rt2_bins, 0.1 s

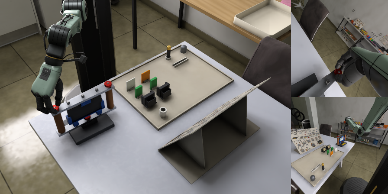R 685 -39 955, 0 0 -100, 87 -49 0, 18, tips 16 37 148, 31 72 150, 8 76 149, -14 52 68. Base. Camera 1455 265 1778, -70 3 -71, 4 100 1

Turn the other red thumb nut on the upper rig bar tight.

0 128 128 128 128 129 109 248 129 128 128 128 128 128 128 128 128 128 128 128 128 128 128
